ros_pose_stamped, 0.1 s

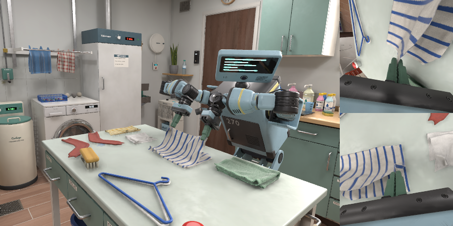R 555 -121 979, 56 0 -83, 0 -100 0, 1. L 572 113 967, 61 16 -78, -79 0 -62, 2. Base. Camera 1402 835 1300, -64 -74 -20, -76 65 3
right_pose: {position: {x: 0.5553, y: -0.1212, z: 0.9792}, orientation: {x: -0.957, y: -0.001, z: -0.290, w: 0.000}}
right_gripper: {position: 0.0013}
left_pose: {position: {x: 0.5720, y: 0.1128, z: 0.9668}, orientation: {x: -0.684, y: 0.648, z: -0.178, w: 0.284}}
left_gripper: {position: 0.0018}
base: {forward: 0.0000, left: 0.0000, turn_left: 0.000}

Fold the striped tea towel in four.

right_pose: {position: {x: 0.5441, y: -0.1216, z: 0.9644}, orientation: {x: -0.957, y: -0.001, z: -0.289, w: 0.000}}
right_gripper: {position: 0.0029}
left_pose: {position: {x: 0.5627, y: 0.1133, z: 0.9533}, orientation: {x: -0.681, y: 0.649, z: -0.184, w: 0.286}}
left_gripper: {position: 0.0001}
